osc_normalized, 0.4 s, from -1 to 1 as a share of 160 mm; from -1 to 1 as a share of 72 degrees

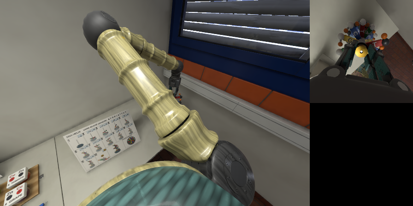R 520 -625 307, 1 0 -100, -93 -36 0, 31. Base. Head -42 43. Camera 112 -56 837, 54 -49 -68, -67 -74 0

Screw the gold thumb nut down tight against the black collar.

[0.000, 0.004, 0.003, 0.001, 0.000, 0.007, 0.25, 0.000, 0.000, 0.000, 0.000, 0.000]
